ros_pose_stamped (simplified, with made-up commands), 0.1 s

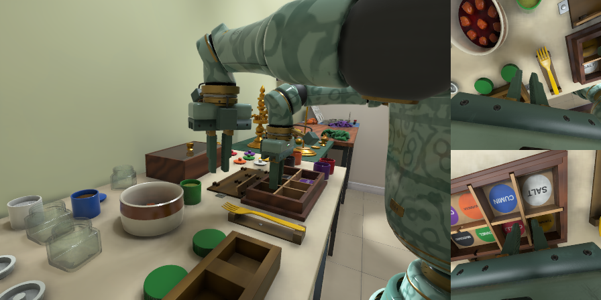R 440 -18 46, 0 -1 -100, 37 93 -1, 22. L 559 152 132, 0 0 -100, -84 -54 0, 15. Base. Camera 464 578 265, 19 -96 -22, -98 -20 3
right_pose: {position: {x: 0.4404, y: -0.0178, z: 0.0456}, orientation: {x: 0.186, y: 0.983, z: -0.003, w: 0.001}}
right_gripper: {position: 0.0217}
left_pose: {position: {x: 0.5587, y: 0.1521, z: 0.1320}, orientation: {x: -0.878, y: 0.478, z: -0.001, w: 0.000}}
left_gripper: {position: 0.0153}
base: {forward: 0.0000, left: 0.0000, turn_left: 0.000}

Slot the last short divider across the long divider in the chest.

right_pose: {position: {x: 0.4546, y: -0.0401, z: 0.0702}, orientation: {x: 0.199, y: 0.980, z: -0.006, w: 0.020}}
left_pose: {position: {x: 0.5537, y: 0.1246, z: 0.1243}, orientation: {x: -0.843, y: 0.538, z: -0.001, w: 0.000}}
base: {forward: 0.0001, left: 0.0000, turn_left: 0.000}
